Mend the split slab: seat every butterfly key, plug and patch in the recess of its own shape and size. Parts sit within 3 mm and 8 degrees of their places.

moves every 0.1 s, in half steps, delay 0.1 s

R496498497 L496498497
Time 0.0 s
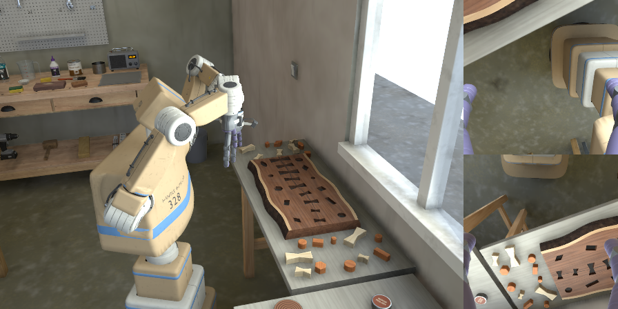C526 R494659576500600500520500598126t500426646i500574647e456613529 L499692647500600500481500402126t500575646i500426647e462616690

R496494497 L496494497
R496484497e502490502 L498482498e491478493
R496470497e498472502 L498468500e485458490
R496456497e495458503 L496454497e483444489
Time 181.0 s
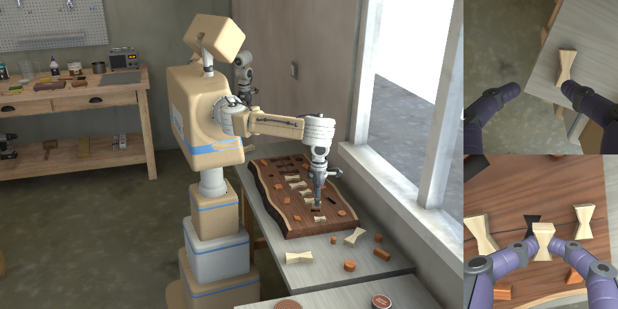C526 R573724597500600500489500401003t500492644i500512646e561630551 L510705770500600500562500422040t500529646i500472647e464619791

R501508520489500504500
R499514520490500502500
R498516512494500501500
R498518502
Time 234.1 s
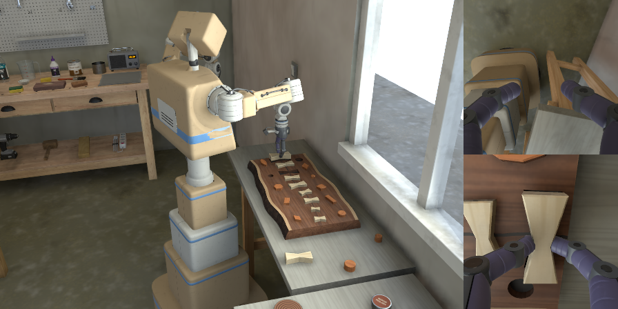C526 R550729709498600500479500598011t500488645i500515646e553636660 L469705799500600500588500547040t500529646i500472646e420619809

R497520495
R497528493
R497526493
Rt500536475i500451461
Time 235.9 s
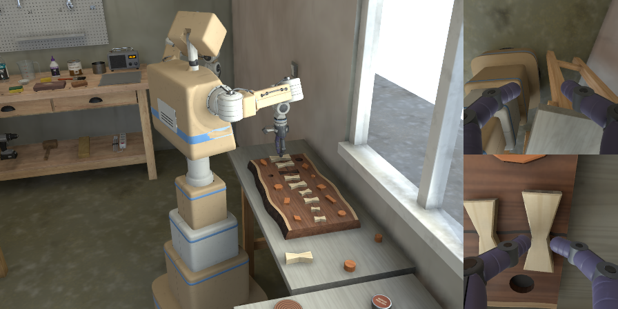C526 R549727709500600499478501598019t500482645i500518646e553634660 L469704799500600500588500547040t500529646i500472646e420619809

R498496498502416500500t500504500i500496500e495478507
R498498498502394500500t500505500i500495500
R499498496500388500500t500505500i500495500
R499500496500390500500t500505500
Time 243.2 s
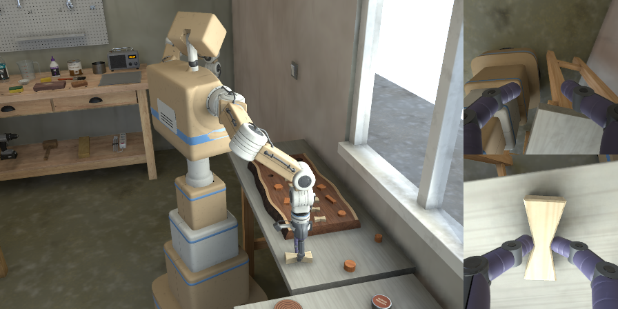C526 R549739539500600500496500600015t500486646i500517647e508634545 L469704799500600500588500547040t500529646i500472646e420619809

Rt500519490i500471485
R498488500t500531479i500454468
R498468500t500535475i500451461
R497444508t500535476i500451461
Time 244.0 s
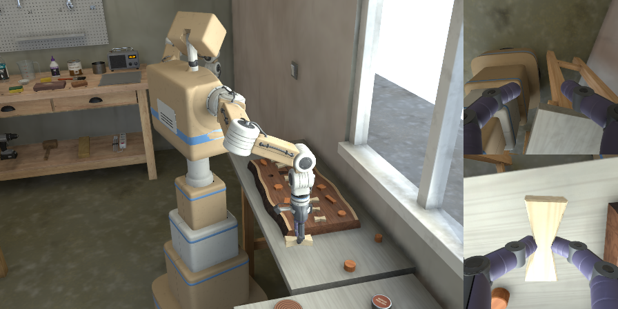C526 R550724549501600499495501600010t500489644i500516646e502630544 L469704799500600500588500547040t500529646i500472646e420618809

R505488618
R505496618502496500500
R505498616e564502516
R505498618
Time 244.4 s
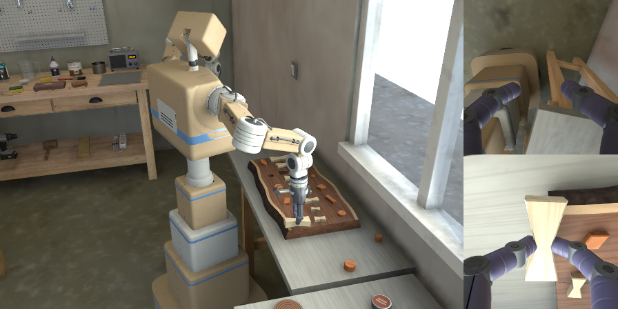C526 R551722570501600499493501600010t500489644i500516646e509629545 L469704799500600500588500547040t500529646i500472646e421619809

R505500616502498500500
R505498614
R505498616502498500500
R505498616502498500500
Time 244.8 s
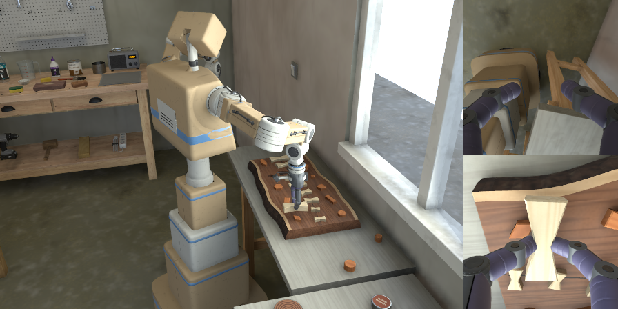C526 R553723597501600499491501600010t500489644i500516646e531633553 L469704799500600500588500547040t500529646i500472646e420619809

R505498616
R505496616502498500500e600524592
R507496616e596508605
R507496616500498500500e590488616
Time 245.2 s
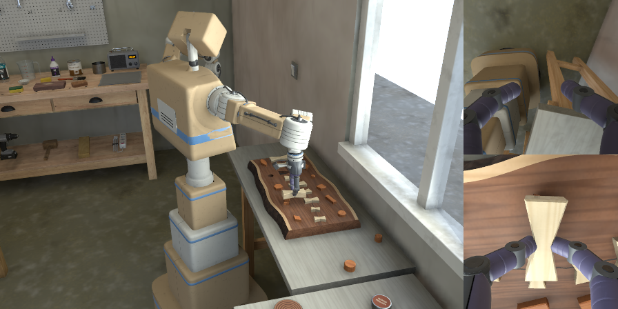C526 R554723620500600500490500599010t500489644i500516646e551638571 L469704799500600500588500547040t500529646i500472646e420619809

R505498616500498500500e579472625
R503498614502496500500e564466629
R505496616e547462632 Le504498499
R507496614502498500500e533472630 Le502506500
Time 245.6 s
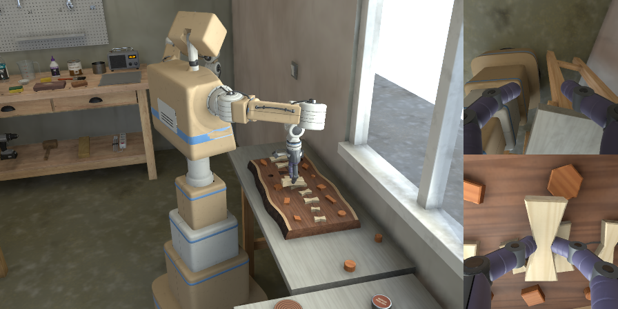C526 R556723644500600500488500599010t500489644i500516646e565631597 L469704799500600500588500547040t500529646i500472646e420618809

R507496616500498500500t500533478i500450460
R504498608
R502502595502498500500
R503504575502498500500
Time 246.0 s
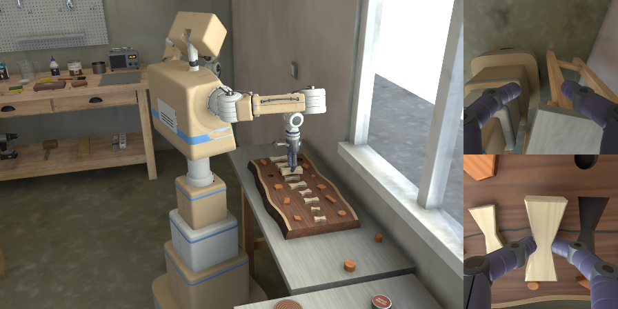C526 R558723666500600499487501599010t500489644i500516646e567630620 L469704799500600500588500547040t500529646i500472646e420619809

R502502557
R501500535
R500498514
hold
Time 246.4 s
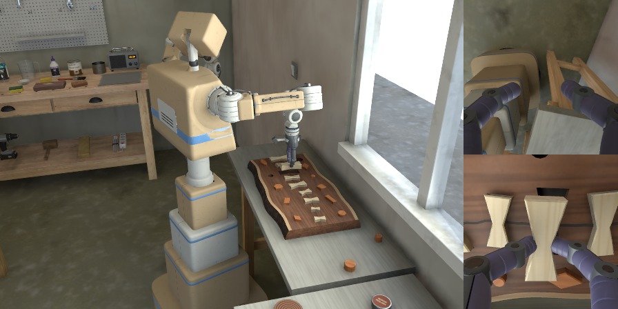C526 R558724675500600499486501599010t500489644i500516646e567631628 L469704799500600500588500547040t500529646i500472646e420619809

hold
hold
hold
R499498496
R501498494
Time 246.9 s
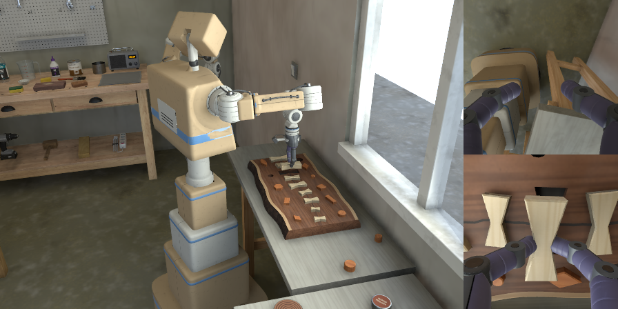C526 R558724675500600500486500599010t500489644i500516646e567631628 L469704799500600500588500547040t500529646i500472646e420619809

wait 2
R499498496
hold
R494504499502500500500
R489516506508500501500
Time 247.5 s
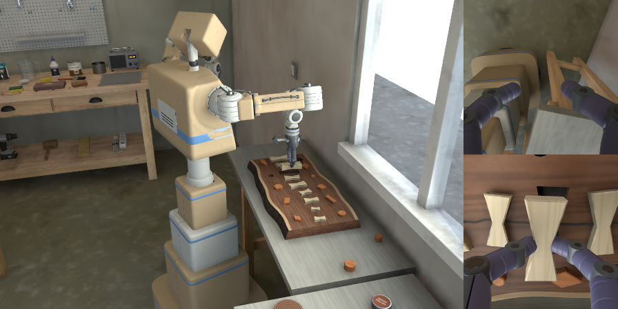C526 R558724675500600500487500599010t500489644i500516646e567631628 L469704799500600500588500547040t500529646i500472646e420619809

R486524510510500499500
R491524505
R496522499502500500500
R498518498t500532479i500450459
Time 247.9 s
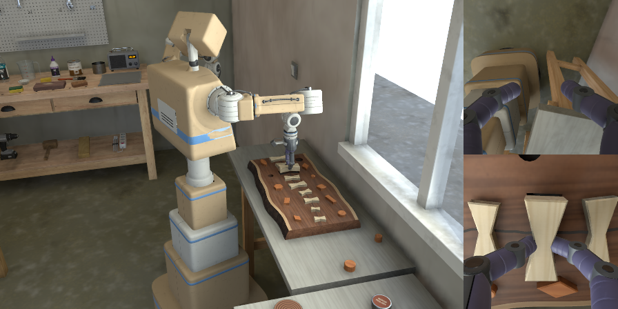C526 R556729677500600504486496599010t500489644i500516646e567636627 L469704799500600500588500547040t500529646i500472646e420619809

R499518496
R499524494
R499528494
Rt500534477i500451463
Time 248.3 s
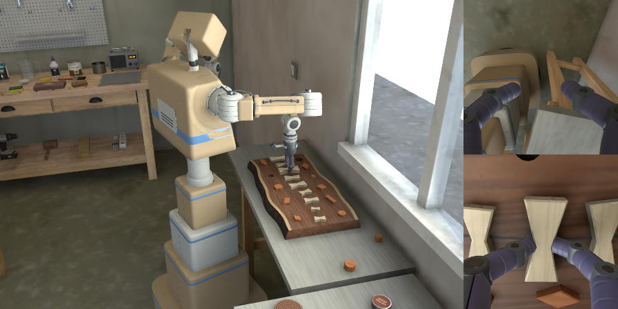C526 R556732677500600505486495599009t500489644i500515645e567638627 L469704799500600500588500547040t500529646i500472646e420619809

hold
hold
R499510496t500520490i500468484
R499502496t500502499i500496499
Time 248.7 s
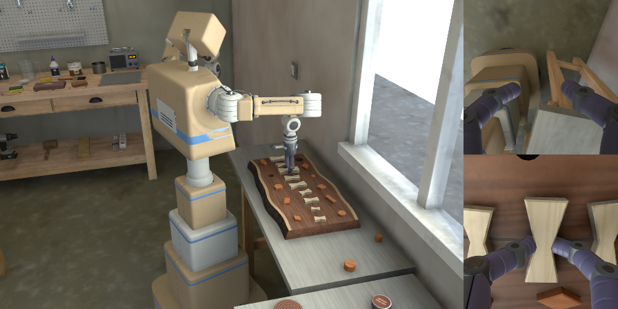C526 R556732677500600505486495599009t500490644i500516645e567638627 L469704799500600500588500547040t500529646i500472646e420619809

R499500496t500498500i500501500
R498496498498500500500t500498500
R496480499494500499500e497478520
R495462503490500499500
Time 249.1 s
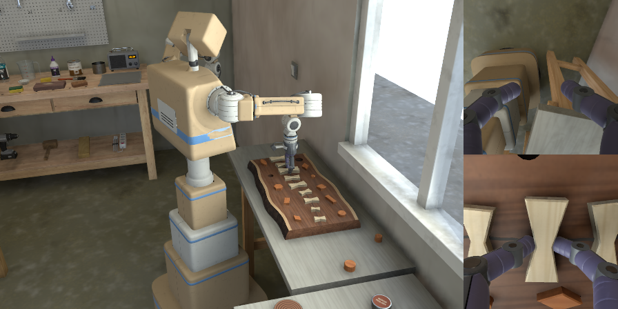C526 R557732677500600504486496599015t500487644i500518646e566636628 L469705799500600500588500547040t500529646i500472646e420619809

R497468504
R498486500t500497501i500499501
Rt500496501i500500501
Rt500495501i500501501
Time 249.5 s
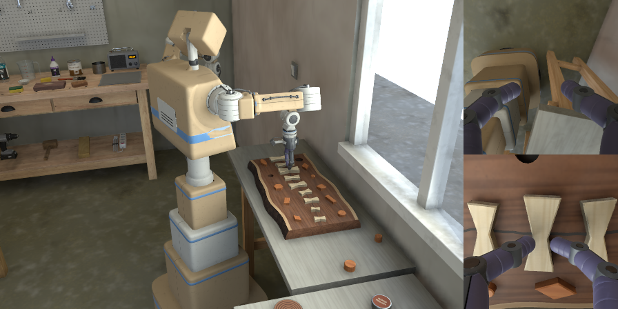C526 R556727678500600500486500599014t500486644i500517645e566633631 L469705799500600500588500547040t500529646i500472646e420619809

R498498498500492500500t500502501i500497501
R498498500500456500500t500503501
R498498500500416500500i500496500
R498498498500394500500t500504500i500495500
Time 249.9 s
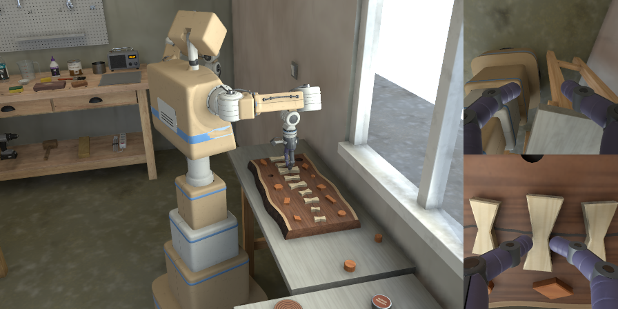C526 R556727678500600500467500595013t500485646i500515647e566632632 L469704799500600500588500547040t500529646i500472646e420619809

R499498496500390500500t500505500i500495500
R499498496500388500500t500505500i500495500e496478512
R499498496500388500500t500505500i500495500
R500498498500388500500t500505500i500495500
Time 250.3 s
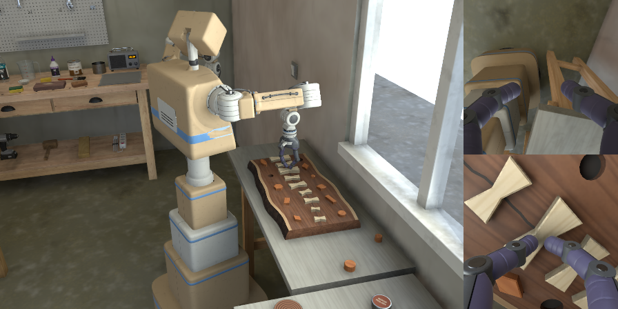C526 R556727677500600500411500545003t500491646i500510647e565628633 L469704799500600500588500547040t500529646i500472646e420619809

R500500498500394500500t500504500i500495500
R499514496500434500500t500503499i500494498
R497526493500472500500t500508496i500488494
R497532492t500506497i500490496
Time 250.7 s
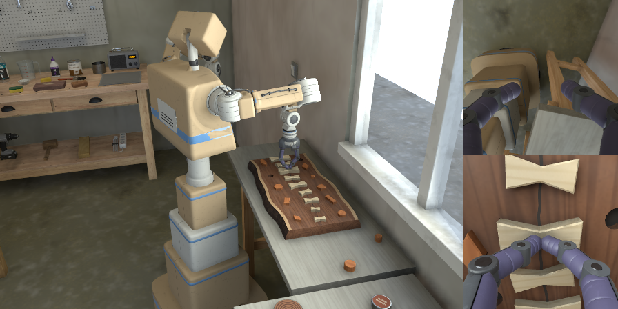C526 R556728678501600500401501487000t500494646i500507647e565627634 L469704799500600500588500547040t500529646i500472646e420619809

R495538491t500510496i500485494
Rt500511496i500484493
R497530492
hold
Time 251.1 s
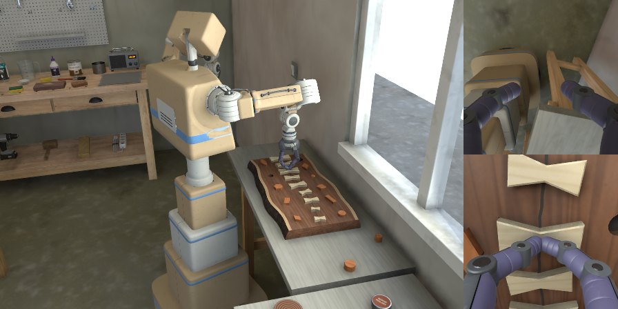C526 R556730678501600500401501486000t500495644i500506645e565628634 L469704799500600500588500547040t500529646i500472646e421619809

hold
R497504492t500510496
R498484488500502502500t500502499i500493497
R505478477502508502500t500487501i500509500
R514478462504516501500t500478501i500521501
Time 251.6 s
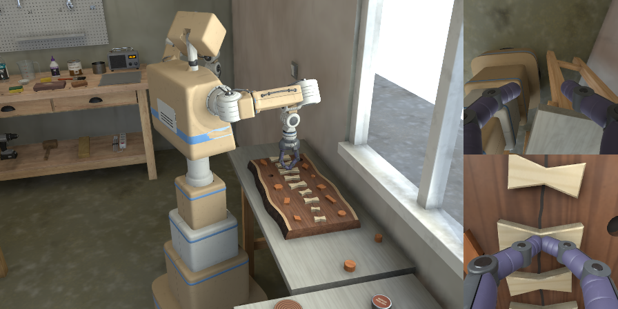C526 R557728677500600500401500486000t500494645i500506646e566627631 L469705799500600500588501547040t500529646i500472646e420619809

R529484442504524501500t500479501i500522501e507484436
R544486424504528499500
R552490411506532501500
R555494403506534499500
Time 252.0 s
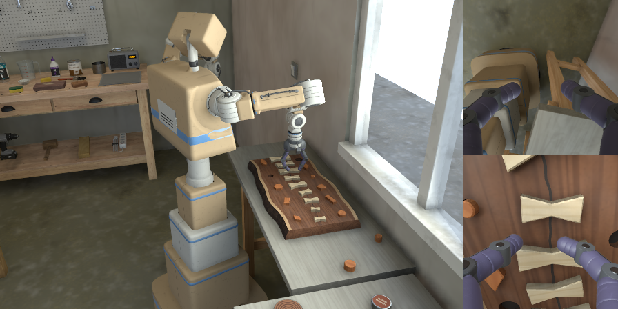C526 R563725664501600503400500503039t500472646i500527647e567625614 L469704799500600500588500547040t500529646i500472646e420620809

R555498403506534499500e488518389
R555500403506532499500
R555500403506532499500
R553500405507532497500
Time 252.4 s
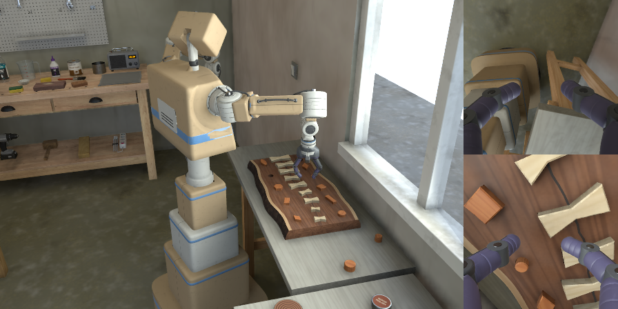C526 R575725645502600508404500527041t500471646i500529646e563628591 L469704799500600500588500547040t500529646i500472646e420619809

R553496405505534497500
R553496405505534497500
R555498405505532497500
R555498403505532495500
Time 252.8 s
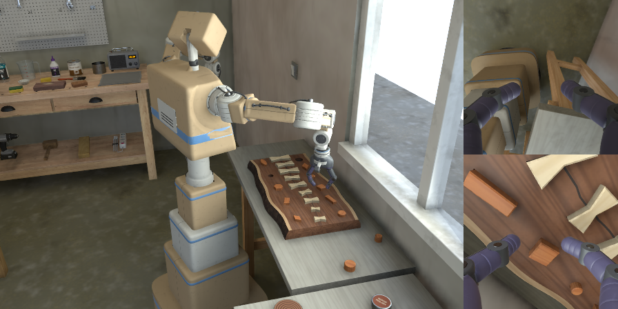C526 R586725626506599511413499548041t500471646i500529646e555630576 L469704799500600500588500547040t500529646i500472646e420619809

R555498405505534495500
R554498407505534495500
R552498409503532494500
R553496405503534494500
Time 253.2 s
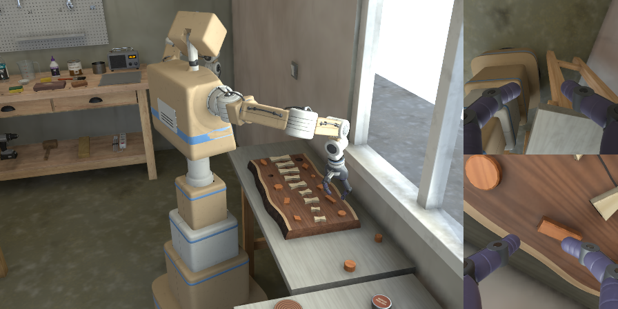C526 R598725606511598513426499567041t500471646i500529646e549632569 L469704799500600500588500547040t500529646i500472646e420619809

R552496407503534494500
R555496405503534492500
R554498409503532492500
R552498409503532492500
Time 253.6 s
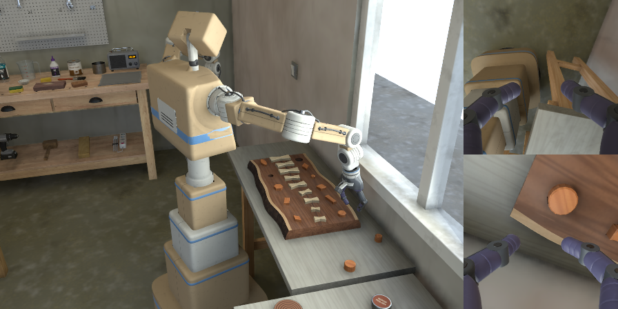C526 R610725587518598513444500583041t500471646i500529646e548634567 L469704799500600500588500547040t500529646i500472646e420619809

R552502411501534492500
R549508416501534492500
R539520431501532494500
R525530451501528494500
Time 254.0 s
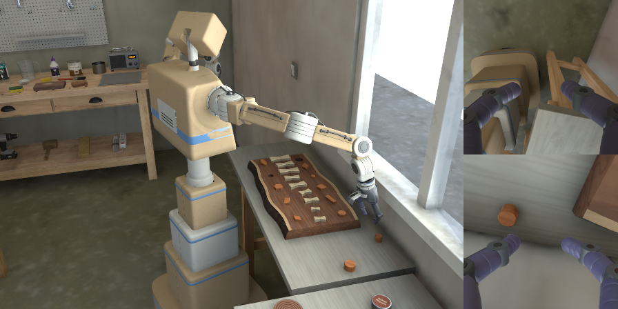C526 R620727569525596510465499594041t500471646i500529646e553638573 L469704799500600500588500547040t500529646i500472646e420619809

R514532472499522494500
R508528485499516496500
R501514492
R498504500500504498500
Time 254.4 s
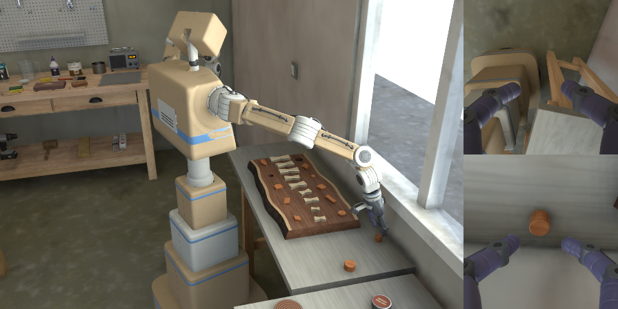C526 R624733563528596506478500598041t500471646i500529646e555643576 L469704799500600500588500547040t500529646i500472646e420619809

hold
R498496502
hold
hold
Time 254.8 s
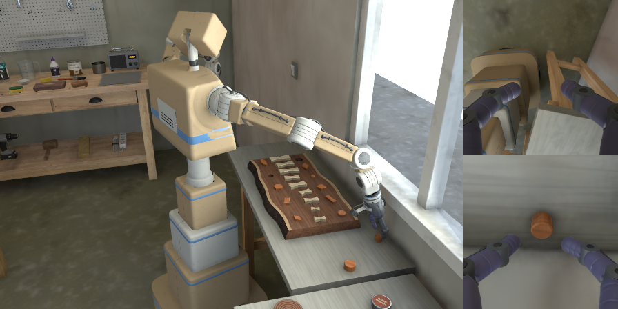C526 R624734563529596506479500598041t500471646i500529646e554643576 L469704799500600500588500547040t500529646i500472646e420619809

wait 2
R496494501
R495494503
R495494505
R495496503
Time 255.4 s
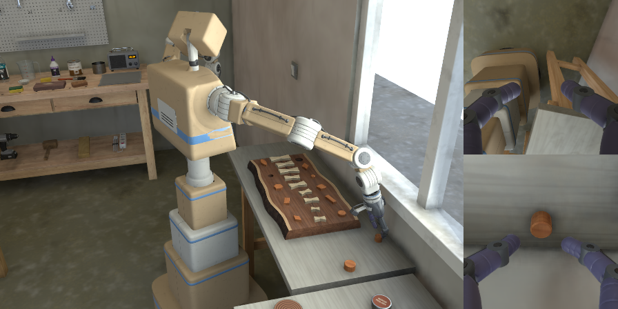C526 R624733563529596506479500598041t500471646i500529646e554642576 L469704799500600500588500547040t500529646i500472646e420619809

hold
hold
R496512499500502500500t500506500i500495500
R496528497500504500500
R496530499t500506500
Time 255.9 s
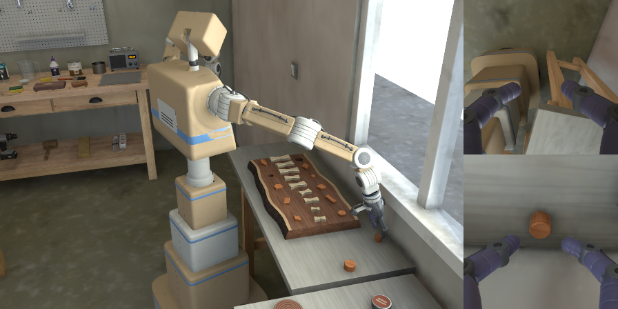C526 R623735563529596506480500598036t500474646i500527646e555645577 L469704799500600500588500547040t500529646i500472646e420619809

R498520500t500506500i500495500
R498508502t500506500i500495500
Rt500506500
Rt500506500i500495500
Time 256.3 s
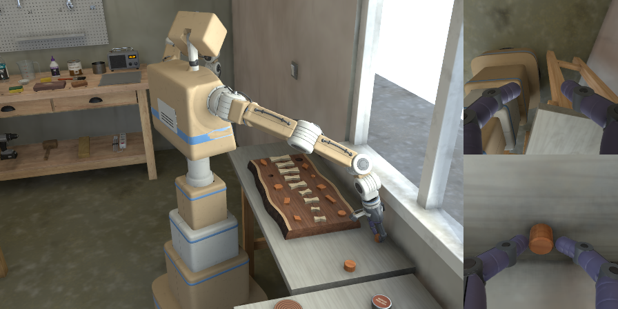C526 R624740563529596506481500598023t500481646i500521646e555647579 L469704799500600500588500547040t500529646i500472646e420619809

Rt500507497i500490497
Rt500521489i500468484
R496492501t500533479i500452467
R496476501t500536476i500449461
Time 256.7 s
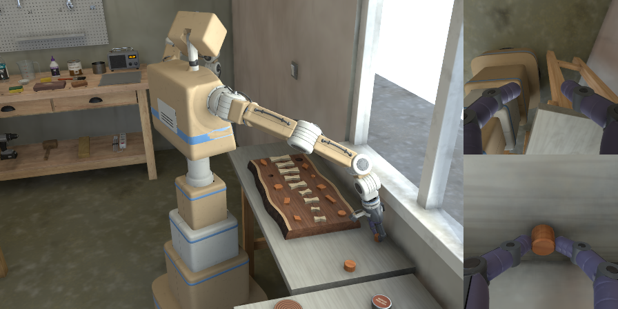C526 R624740563529596506481500598018t500485645i500520646e555647578 L469704799500600500588500547040t500529646i500472646e420619809

R496454501i500449462
R492430515
R485418532t500534478
R473434563
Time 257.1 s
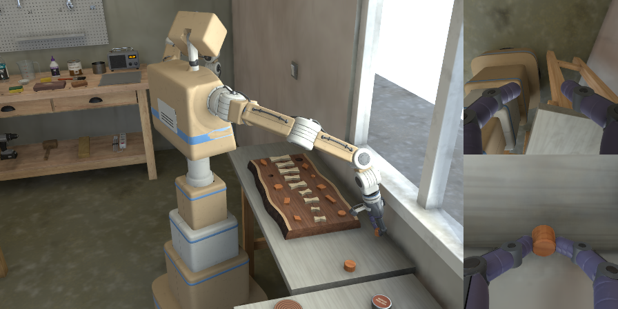C526 R623730565529596506481500598017t500486644i500520646e552638571 L469704799500600500588500547040t500529646i500472646e420619809

R463458587
R457480601
R454492604e491490491
R450498604e502492498
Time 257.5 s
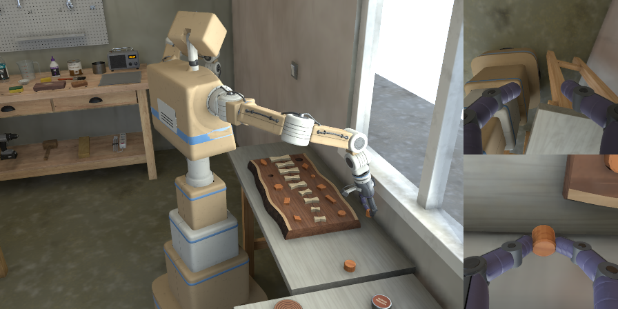C526 R616723582529596505481501598017t500486644i500520646e547635566 L469704799500600500588500547040t500529646i500472646e420619809

R446498603e507494507
R443498599e511498510
R441496596502498500500e517496519
R435498598
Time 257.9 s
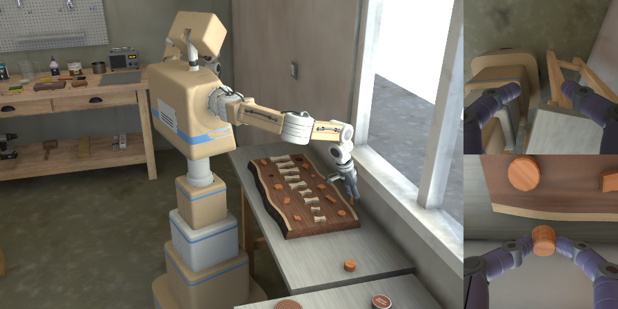C526 R606723603529595505481501598017t500486644i500520646e548634567 L469704799500600500588500547040t500529646i500472646e420619809

R434498591500498502500
R432498591
R430498589
R424498588i500448461
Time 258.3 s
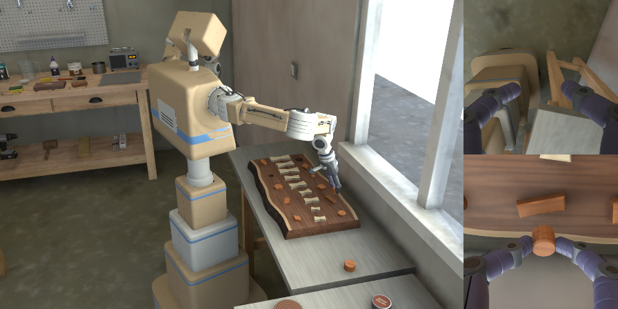C526 R592723622529596505480501598017t500486644i500520646e554633575 L469704799500600500588500547040t500529646i500472646e420619809

R423498584e543496567
R422498579e541494579 Le504500499
R420496577502500500500e541496591
R414500572e538490611
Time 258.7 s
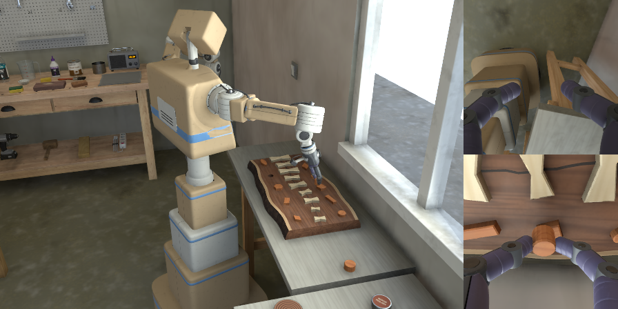C526 R577723639529596505480501598017t500486644i500520646e563633590 L469705799500600500588500547040t500529646i500472646e420619809

R412496574e535476635
R411498572e522468655
R409498567500500502500e504470664
R406498563e484468665
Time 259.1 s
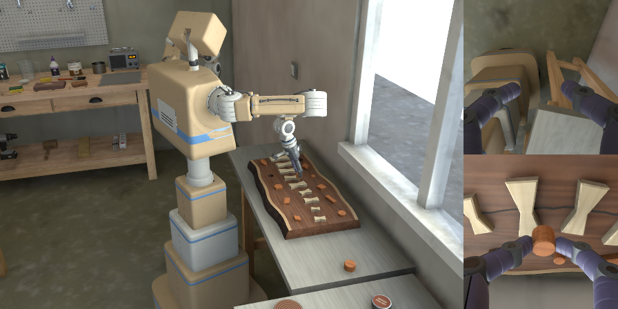C526 R560723654529595506479500598017t500486644i500520646e567627620 L469705799500600500588500547040t500529646i500472646e420619809

R404498561e460464672
R414502550e451480642
R427500542e447488613
R441502530e451490586
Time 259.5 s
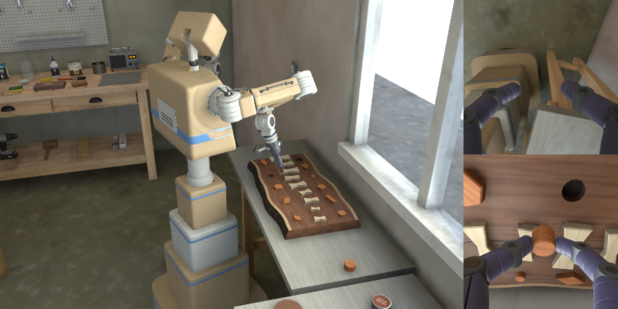C526 R541723666529596506479501598017t500486644i500520646e558623652 L469705799500600500588500547040t500529646i500472646e420619809

R461502520e464492555
R478502509
hold
R498498498
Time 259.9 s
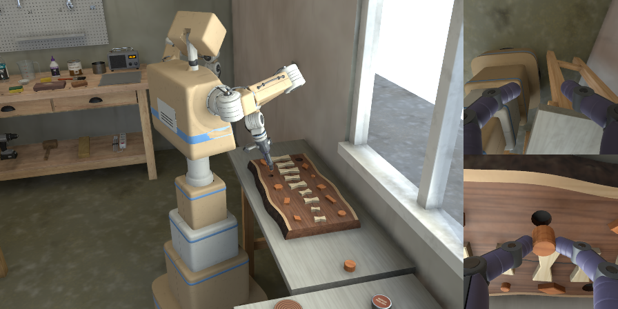C526 R535724670529596506480500598017t500486644i500520646e553622659 L469705799500600500588500547040t500529646i500472646e420619809

hold
hold
hold
R499498496
R501500494
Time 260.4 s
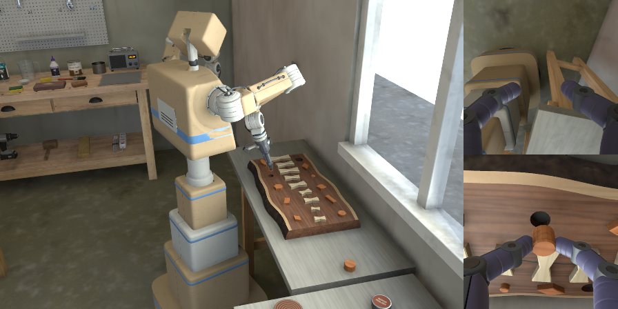C526 R534724671528596506479500598017t500486644i500520646e553622659 L469704799500600500588500547040t500529646i500472646e420619809

hold
hold
hold
R499510494504500501500
R501524492508500501500
